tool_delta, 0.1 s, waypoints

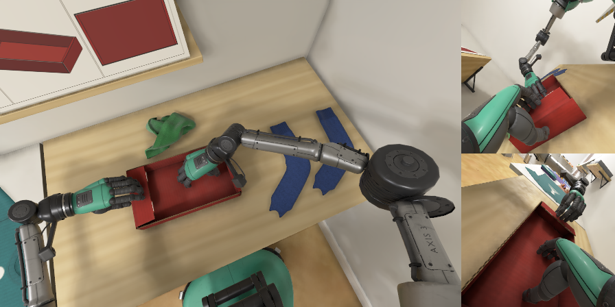R -90 660 184, -1 100 1, -94 -1 -34, 81, tips 16 -3 124, 21 92 125, 4 95 125, -13 95 122, -28 95 107. L -277 616 109, 53 83 18, -78 56 -27, 47, tips 15 -16 124, 21 -78 125, 4 -78 125, -13 -78 122, -27 -80 109. Base. Camera 676, 0 93 38, 100 0 0

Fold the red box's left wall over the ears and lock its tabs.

R503495519502501500496t499504500i500502500m500499501r500501500l500501500 L498500508496500500499t500500501i500501500m500500501r500500500l499499500 B500500500
